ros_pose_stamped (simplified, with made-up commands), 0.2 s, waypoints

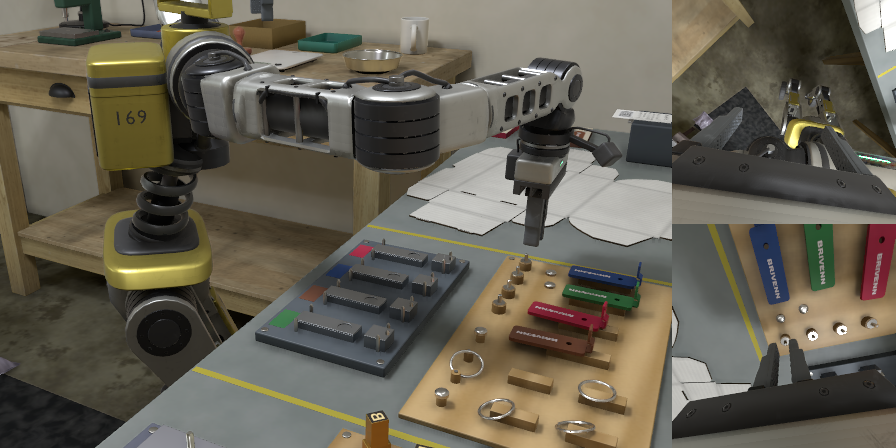R 454 -347 55, 0 0 -100, -67 -74 0, 15. L 180 214 303, 0 0 -100, 0 -100 0, 110. Base. Camera -52 -1162 457, 24 89 -39, 96 -26 0
right_pose: {position: {x: 0.4542, y: -0.3466, z: 0.0550}, orientation: {x: -0.932, y: 0.361, z: 0.003, w: 0.001}}
right_gripper: {position: 0.0153}
left_pose: {position: {x: 0.1800, y: 0.2139, z: 0.3026}, orientation: {x: 1.000, y: 0.000, z: 0.000, w: 0.000}}
left_gripper: {position: 0.1100}
base: {forward: 0.0000, left: 0.0000, turn_left: 0.000}

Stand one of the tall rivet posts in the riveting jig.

right_pose: {position: {x: 0.4538, y: -0.3461, z: 0.0486}, orientation: {x: -0.933, y: 0.361, z: 0.001, w: 0.001}}
left_pose: {position: {x: 0.1799, y: 0.2142, z: 0.3026}, orientation: {x: 1.000, y: 0.000, z: 0.000, w: 0.000}}
